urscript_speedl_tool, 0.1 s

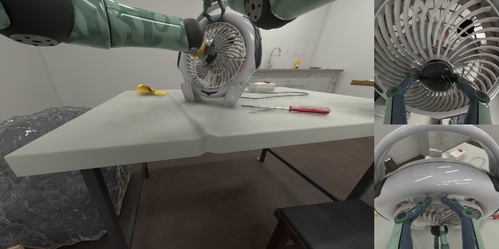R 97 -160 529, 37 58 72, 89 -2 -45, 12, tips 0 -12 96, 0 11 97. L 82 -48 498, 45 14 88, 28 -96 1, 41, tips 0 27 96, 0 -25 96. Head -10 23. Camera 878, 0 39 92, 100 0 0

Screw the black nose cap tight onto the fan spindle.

speedl(in_tool([0.000, 0.000, 0.000, 0.00, 0.00, 0.00]), a=5) # right
rq_move(229) # right
set_thumb([0.000, 0.000, 0.000]) # right
set_index([0.000, 0.000, 0.000]) # right
speedl(in_tool([0.002, 0.001, 0.008, 0.00, -0.02, 1.88]), a=5) # left
rq_move(175) # left
set_thumb([0.000, 0.000, 0.000]) # left
set_index([0.000, 0.000, 0.000]) # left
set_head([0.00, 0.00])
